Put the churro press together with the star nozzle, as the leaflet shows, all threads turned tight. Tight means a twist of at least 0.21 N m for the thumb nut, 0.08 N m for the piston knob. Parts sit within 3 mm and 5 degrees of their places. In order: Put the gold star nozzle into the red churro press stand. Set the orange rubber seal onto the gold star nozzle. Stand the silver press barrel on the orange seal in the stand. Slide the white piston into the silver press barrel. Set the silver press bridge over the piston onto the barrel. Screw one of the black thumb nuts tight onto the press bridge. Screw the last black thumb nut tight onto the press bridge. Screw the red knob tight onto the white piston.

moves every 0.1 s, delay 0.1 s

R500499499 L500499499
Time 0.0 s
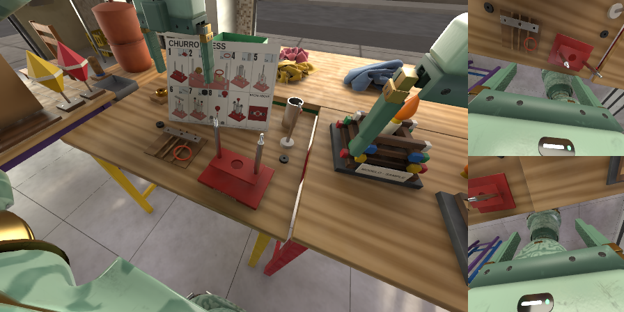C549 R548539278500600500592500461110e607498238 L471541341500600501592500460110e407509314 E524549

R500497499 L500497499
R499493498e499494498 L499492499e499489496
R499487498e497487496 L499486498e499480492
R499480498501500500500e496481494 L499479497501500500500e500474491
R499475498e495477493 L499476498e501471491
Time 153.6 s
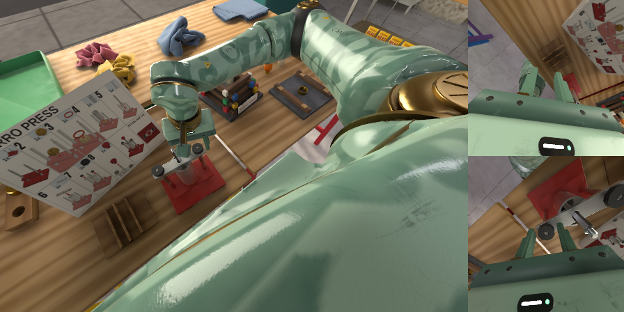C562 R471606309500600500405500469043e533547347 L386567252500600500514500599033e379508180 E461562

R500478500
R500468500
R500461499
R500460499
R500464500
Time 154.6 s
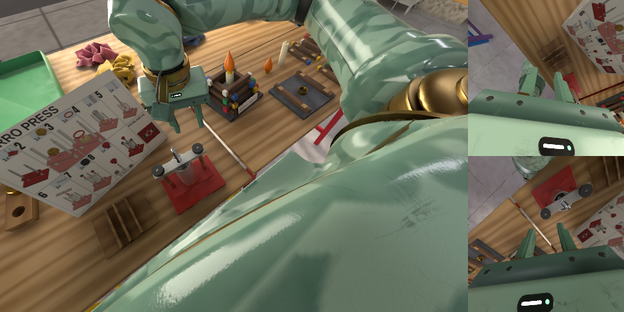C562 R471579309500600500405500469043e532532348 L386567252500600500514500599033e379507180 E461562

hold
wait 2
B502501504
B506504510
B510507518
B515510526
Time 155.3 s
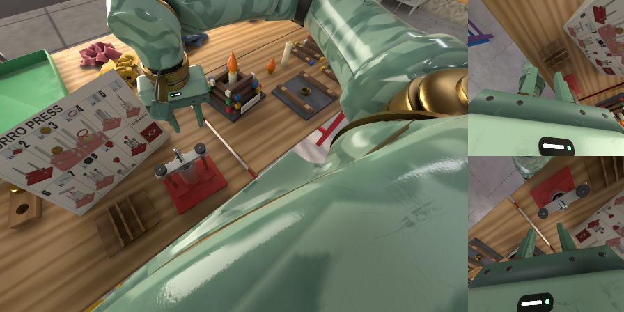C562 R471579309500600500405500469043e532532348 L386567252500600500514500599033e379507180 E461562

R499500499 B519512532
B521514538
B523516542
B526518545
B527519547
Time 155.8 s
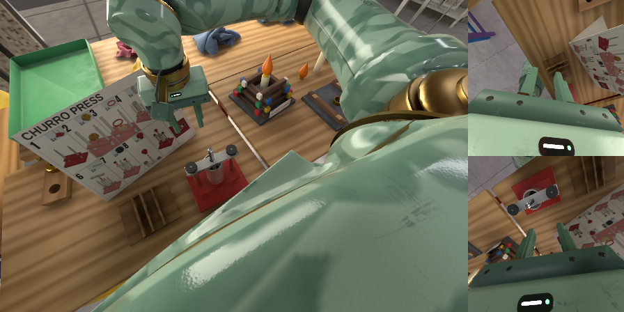C562 R471580309500600500405500469043e532532348 L386567252500600500514500599033e379507180 E461562

B527519548
B527519547
B526518545
B523516541
B521514537
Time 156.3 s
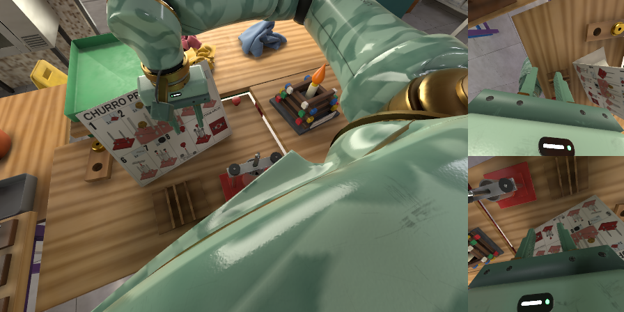C562 R471580309500600500405500469043e533532348 L387567252500600500514500599033e379508180 E461562

B518512531
B514509524
B509506516
B505503509
hold
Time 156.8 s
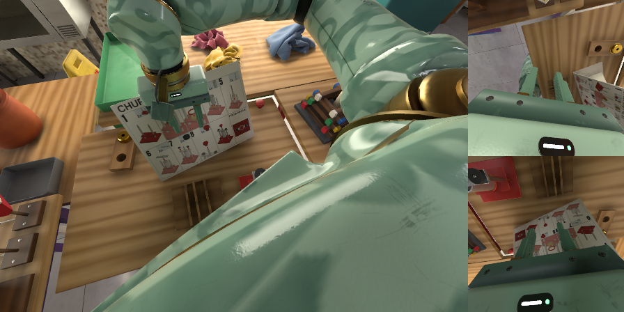C562 R471580309500600500405500469043e533532348 L387567252500600500514500599033e379508180 E461562

hold
hold
hold
R501500502500499500518
R509500512500492500500
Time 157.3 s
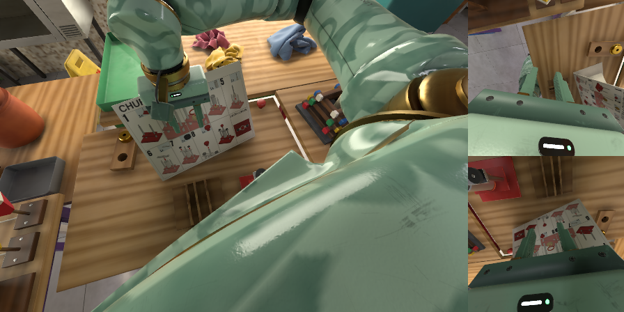C562 R471580309500600500405500468050e533532348 L386567252500600500514500599033e379508180 E461562

R517500525500483500500
R525501538500475500500
R530502545500470500500
R532503548500468500500
R532504548500468499500
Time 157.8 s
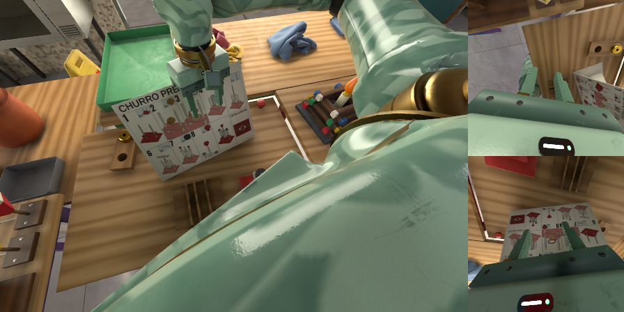C562 R483581329499600499428499430061e554529349 L386567252500600500514500599033e379508180 E461562

R531506548501468499500
R531508548501468500500
R531510548501467500500
R531511548501467500500
R531512547500468499500
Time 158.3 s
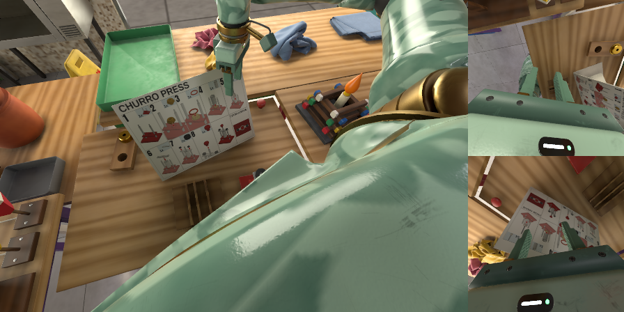C562 R501586357499600500485500401061e572529344 L386567252500600500514500599033e379508180 E461562

R530515546500468499500
R530518546501467499500
R530521545501467500500
R528525543501468500500
R527529542501468500500
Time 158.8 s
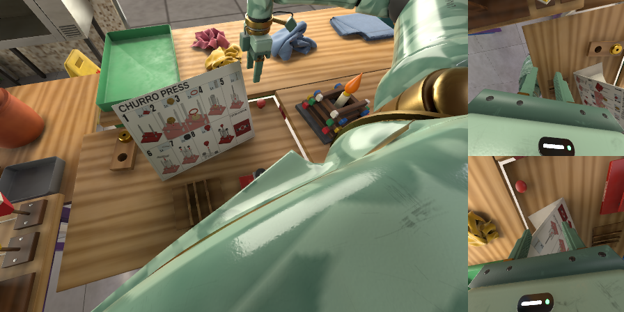C562 R515597381499600499542500409061e577531342 L386567252500600500514500599033e379508180 E461562

R525533539501467499500
R523538535501467499500
R518544529501467500500
R514549523500468500500
R508553514501468499500
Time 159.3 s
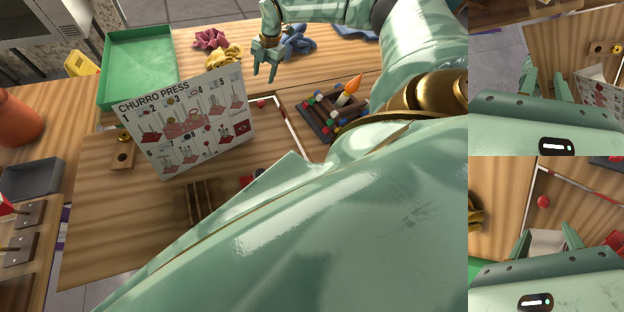C562 R525619397500600499585500448061e571538345 L386567252500600500514500599033e379508180 E461562

R504554507501469500500
R501549502501477500500
R499541500501486500500
R498530499501493500500
R499521500
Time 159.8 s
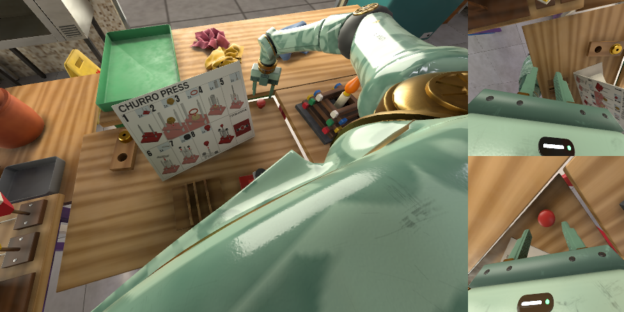C562 R526640398500600500597500475061e563550345 L386567252500600500514500599033e379507180 E461562

R499511500
R499504499500500500500
hold
hold
hold
hold
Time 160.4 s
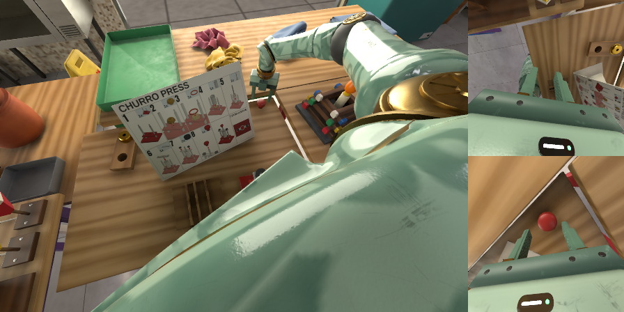C562 R526643398500600500597500476061e561552345 L386567252500600500514500599033e379507180 E461562

R500499500
R499499500
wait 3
R503506502
R505513504
R504517503
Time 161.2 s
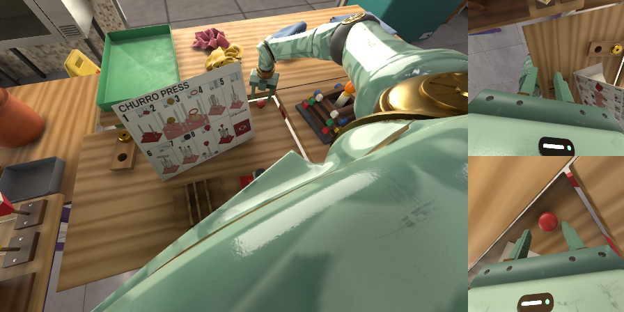C562 R526645399500600500597500476061e559554345 L386567252500600500514500599033e379507180 E461562

R502518501
R501516500
R500512500
R501506500
hold
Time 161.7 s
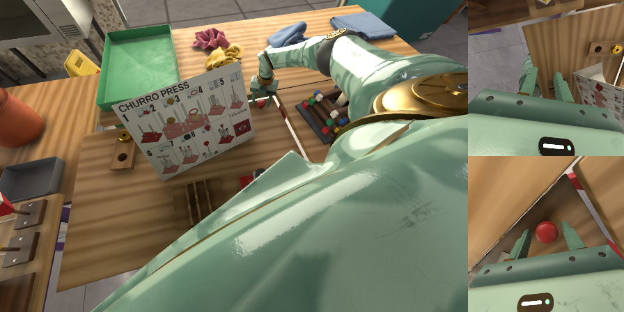C562 R527653399500600500597500475061e555559344 L386567252500600500514500599033e379507180 E461562

hold
R500499499500500500460
R500500500500500500460
R500500500500500500460
R500500500500500500490
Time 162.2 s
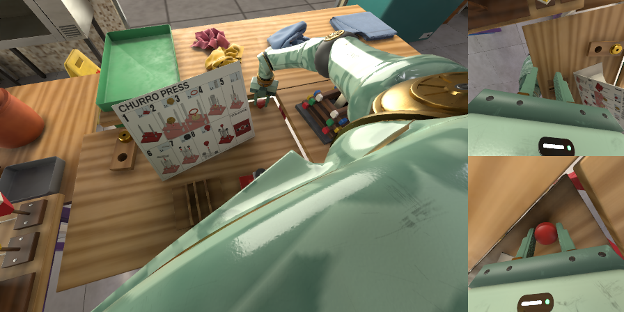C562 R527653399500600500597500475040e555559344 L386567252500600500514500599033e379507180 E461562

R500500499500500500490
R501500500500500500490
hold
hold
R500500499
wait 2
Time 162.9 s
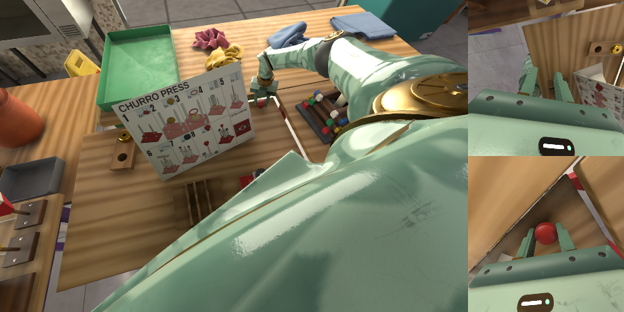C562 R527653399500600500597500475040e555559344 L386567252500600500514500599033e379508180 E461562

hold
R500486500
R500470500
R500455500
R500448499
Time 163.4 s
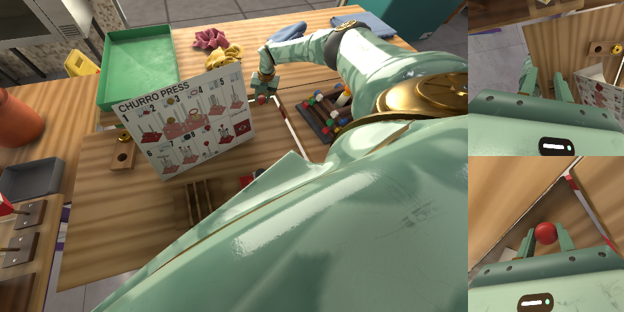C562 R527639399500600501597500476040e561551345 L386567252500600500514500599033e379508180 E461562

R500445499
R500444499e517468499
R500444500
R500444500
R500447500
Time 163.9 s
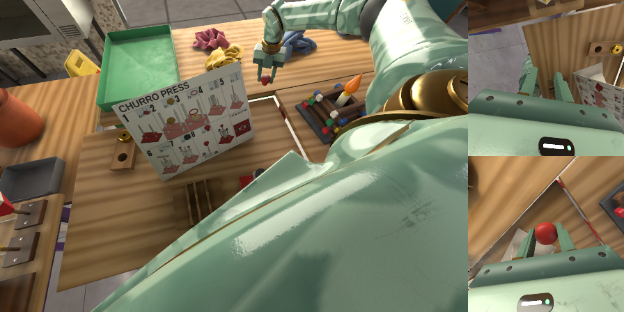C562 R527613399500600501597500476040e571536345 L386567252500600500514500599033e379508180 E461562

R500451500499500500500
R500459500
R500468500
R500482500
R500493500
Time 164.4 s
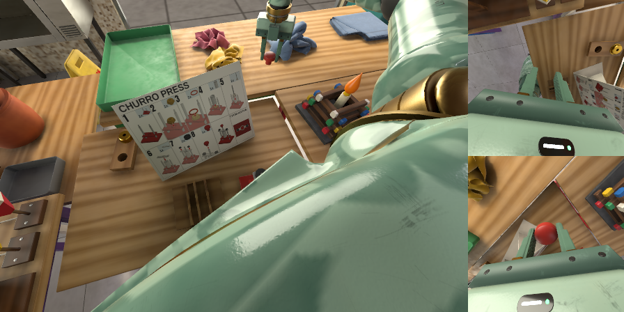C562 R527594399500600500597500476040e573529344 L386567252500600500514500599033e379508180 E461562

hold
hold
B497499498
B490495491
B479490481
B468485472
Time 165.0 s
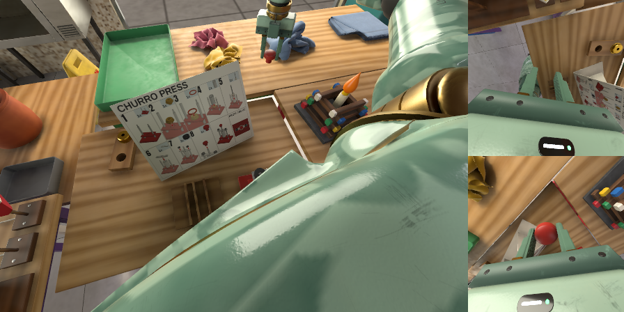C562 R528594399501600500597499476040e574529343 L387568252500600500514500599033e380508179 E461562

B459481465
B455480461
B454480460
B457481463
B463483468
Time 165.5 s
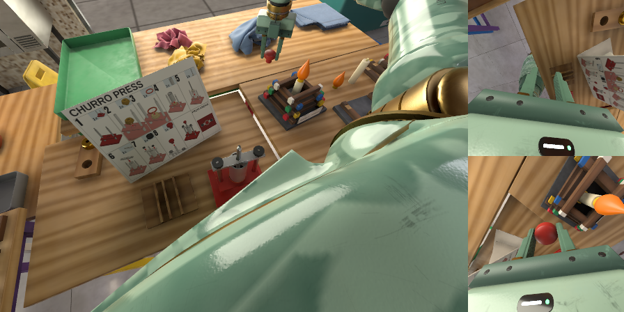C562 R527594399500600500597500476040e577529342 L386567252500600500514500599033e380508180 E461562

B472487476
B483492485
hold
R499501501500501499500
R500501502
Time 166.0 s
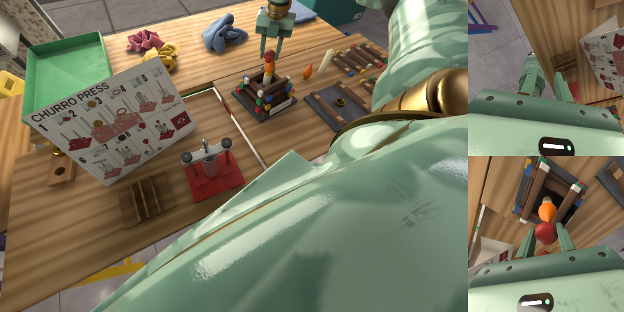C562 R527594399500600500597500476040e573529344 L386567252500600500514500599033e379508180 E461562

hold
hold
hold
hold
R493499488500494500500
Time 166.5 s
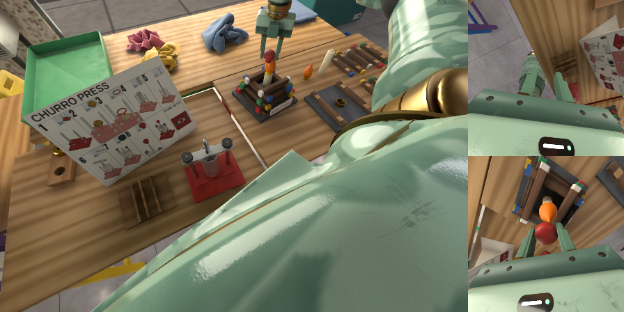C562 R527594399500600499597500475040e573529344 L386567252500600500514500599033e379508180 E461562

R485498476500488500500
R479496466500483500500
R477494462500482500500
R476493461499481501500
R476492461499481501500
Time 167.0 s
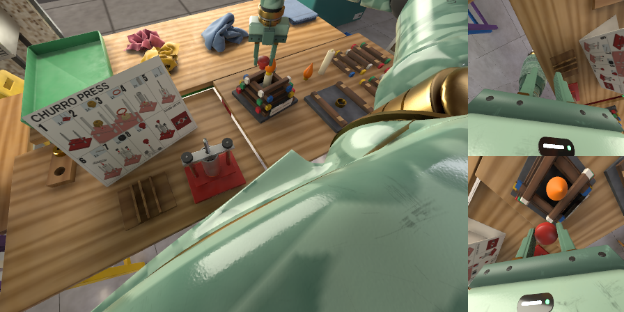C562 R518593384500600501600500500040e577528342 L386567252500600500514500599033e379508180 E461562

R476491462499481500500
R476490461499480500500
R476489461499480500500
R476489461499481500500
R476488462499481500500
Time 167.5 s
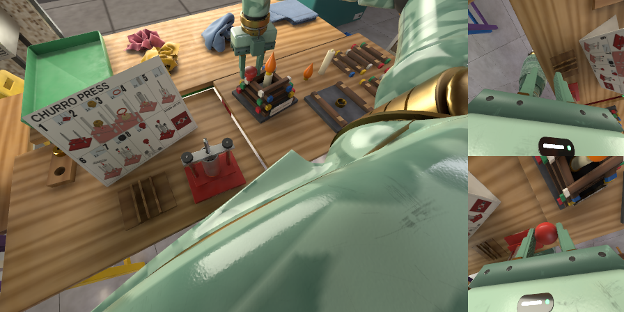C562 R506588364500600500594500535040e575526343 L386567252500600500514500599033e379508180 E461562

R476488462500480500500
R477488462500480500500
R477488462499481500500
R477487462499481500500e478488505
R476488462499481501500e476486504
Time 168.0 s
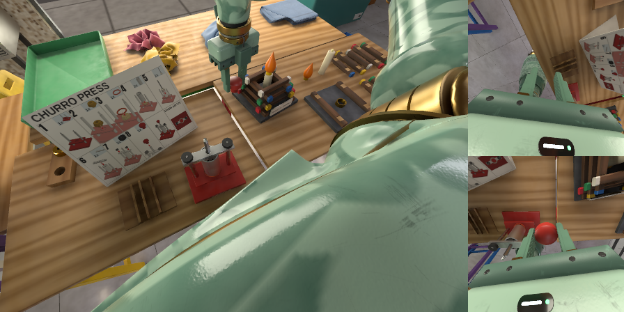C562 R493581342501600500573499568040e565521345 L386567252500600500514500599033e379508180 E461562

R476488462500481501500e472488504
R477489462500481500500
R477488462499481500500
R477491461499481500500
R476492462500480500500
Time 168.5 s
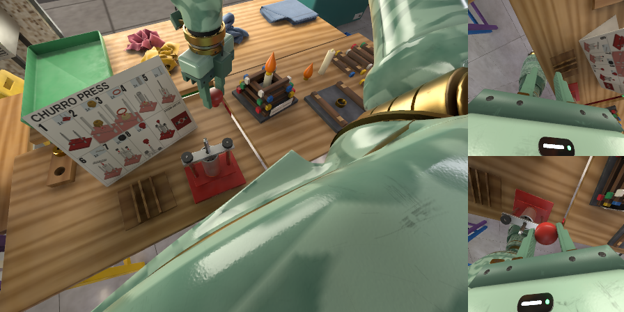C562 R482576324500600500549500587040e549515347 L386567252500600500514500599033e379507180 E461562

R477497463500481500500
R482508472499487500500
R489518482499493501500
R496520492
R499516498
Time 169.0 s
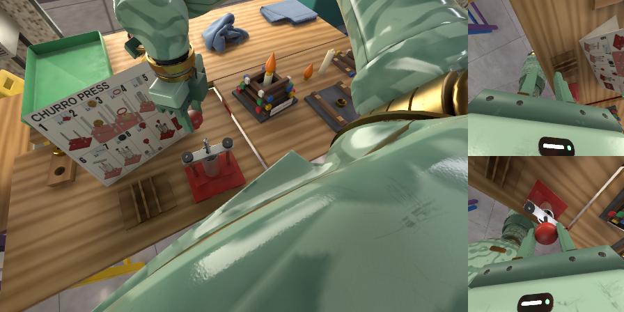C562 R473580310500600500527500596040e535516347 L386567252500600500514500599033e379507180 E461562

R501510500
hold
R500501500
R500500500
hold
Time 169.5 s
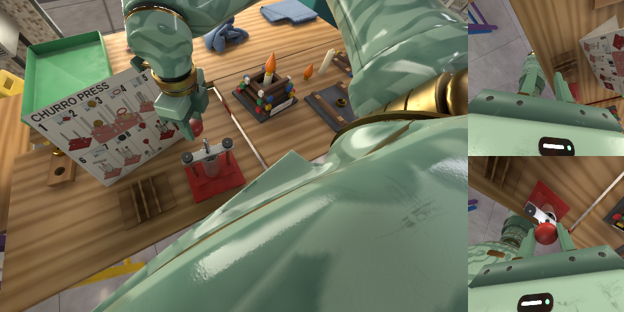C562 R473583310500600500527500596040e535518347 L386567252500600500514500599033e379507180 E461562

hold
hold
R501499499
R502499499
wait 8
R507501498
R513503496
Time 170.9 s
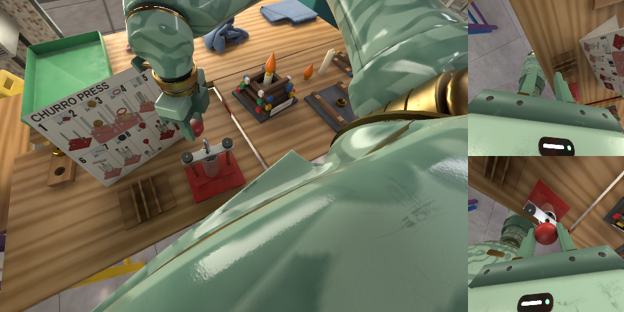C562 R475583309500600500527500596040e536518347 L386567252500600500514500599033e379507180 E461562

R514505496
R510505497
R505506498
R502506499
R501505499
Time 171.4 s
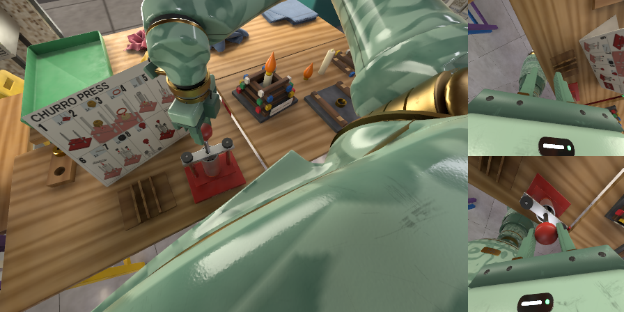C562 R479587308500600500527500596040e539520348 L386567252500600500514500599033e379507180 E461562

R501504500
R500503500
R500505500
hold
hold
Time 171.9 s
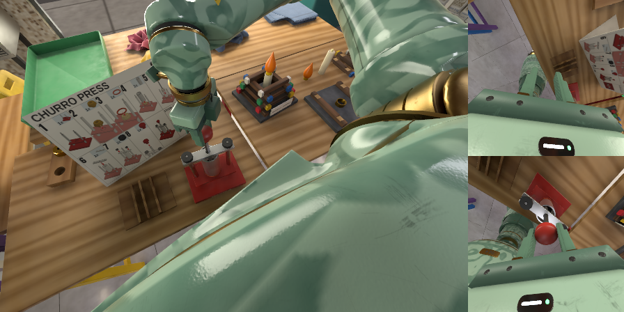C562 R479587308499600500527500596040e539520348 L386567252500600500514500599033e379508180 E461562

R500504501
R499503502
hold
R498502500
R498502499
R499503498
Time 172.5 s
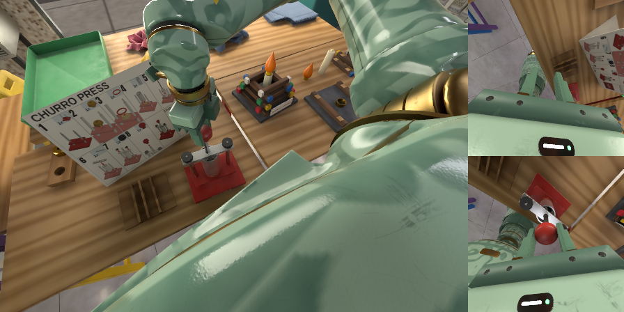C562 R478587308500600500527500596040e538520348 L386567252500600500514500599033e379508180 E461562

R501503497
R502503497
R503503499
R504503499
R504503499
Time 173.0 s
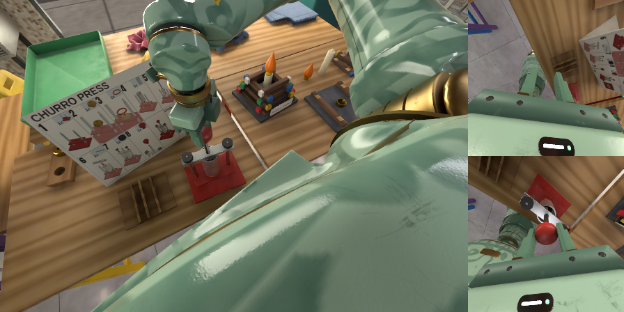C562 R479587308499600501527500596040e539520348 L386567252500600500514500599033e379507180 E461562

R504503500
R503503502
R502503503
R501503503
R500502503
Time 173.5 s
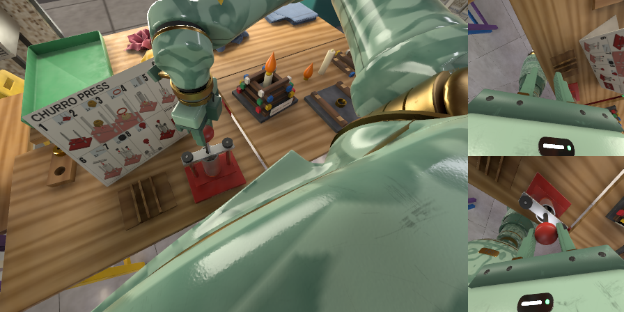C562 R479587309499600500527500596040e540520348 L386567252500600500514500599033e379508180 E461562

R499502502500500499500
R498502501
R498502499
R500502498
hold
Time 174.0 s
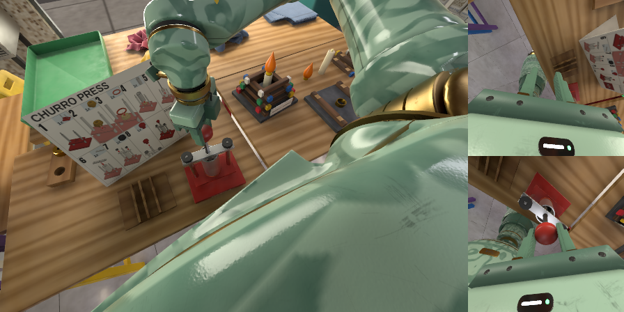C562 R479587308500600500527500596040e539520348 L386567252500600500514500599033e379508180 E461562

hold
hold
R499503502
R498503503
R497503502
R497503500
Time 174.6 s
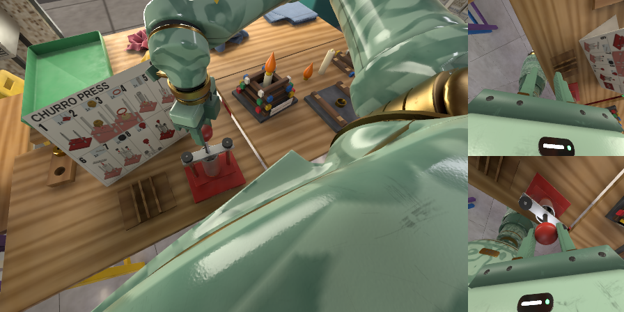C562 R478587309500600500527500596040e538520348 L386567252500600500514500599033e379508180 E461562

R498503498
R499503497
R500503496
R500503496
R501503497
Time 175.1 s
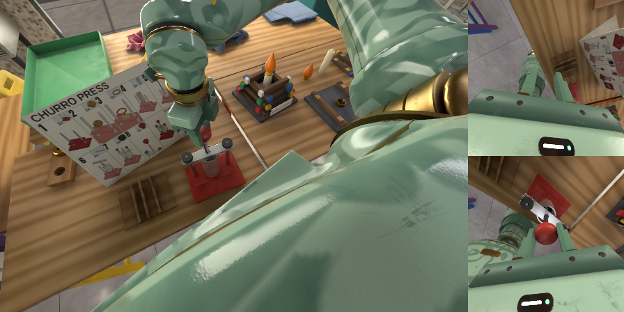C562 R478588308500600500527500596040e537520348 L386567252500600500514500599033e379507180 E461562

R503500497
R505499497
R505499498
R505499499
R505499500
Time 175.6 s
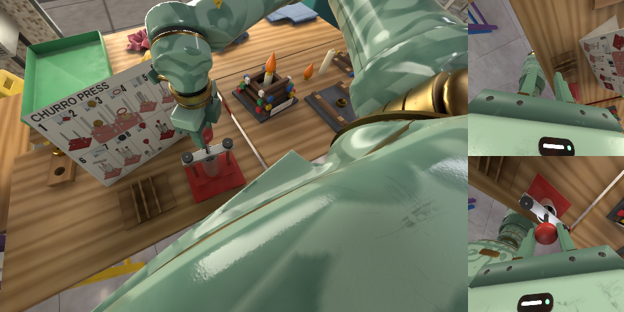C562 R479588307499600500527500596040e539520348 L387567252500600500514500599033e379507180 E461562

R504499500
R504499501
R503499502
R502500503
R500500503
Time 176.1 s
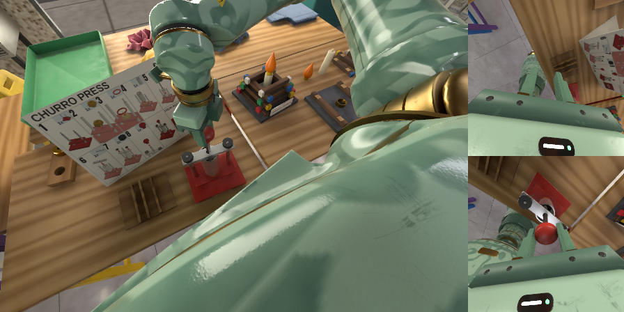C562 R480588309499600500526501596040e540521348 L386567252500600500514500599033e379507180 E461562

R499500503
R498500502
R498499501
R499499499
R501499497
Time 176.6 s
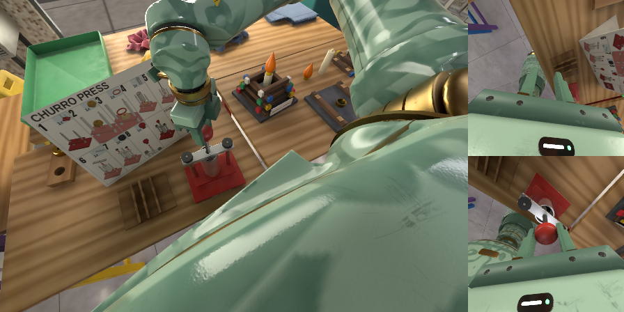C562 R479588309500600500527500596040e539520348 L386567252500600500514500599033e379507180 E461562

hold
R501499498
hold
hold
R500502500 L511503507502497494493
R500504500 L523507514504495487500
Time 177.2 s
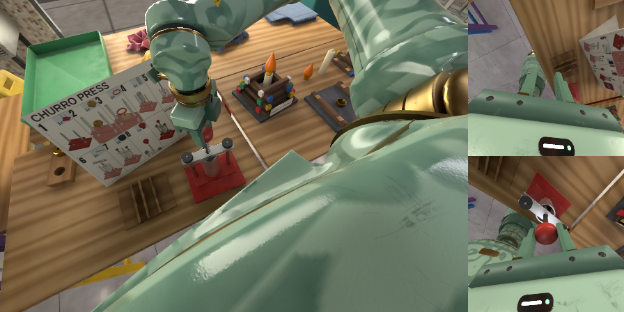C562 R479588308500600500527500596040e539521348 L387567252501600500514499599033e379508180 E461562

R501505500 L529509519506493484500
R501503500500504500500 L530509520506493483500
R501503499500523500500 L530509520506493482500
R501503499500543500500 L531508520506493482500
R501503500500553500500 L530508520506493482500
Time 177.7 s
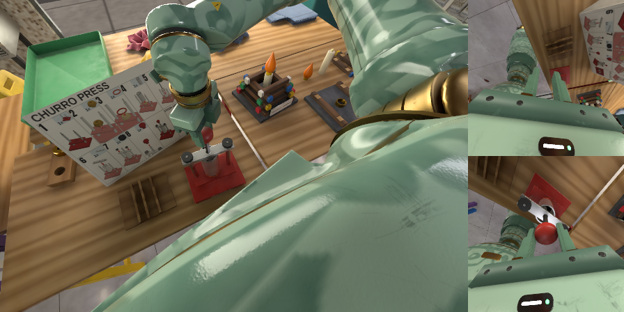C562 R479589308500600500547499588040e538522348 L402572262529595511500488599026e377513185 E461562

R501503500500556501500 L530508520505493481500
R501503500500557501500 L530508520504493481500
R501503500500556500500 L530507520504493481500
R501503500500556500500 L530507520504494481500
R501503500500556500500 L530507520504494481500
